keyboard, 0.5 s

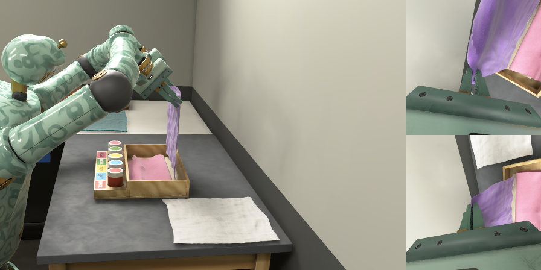R -57 312 1325, 72 68 14, -67 73 -13, 3. L -91 311 1519, 71 69 13, -68 72 -13, 9. Base. Camera 585, 2 29 96, 100 -6 0

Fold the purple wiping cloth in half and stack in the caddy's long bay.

R> a25 f39 s4 k2 j9 z2 L> a27 f37 s6 k2 j9 x4
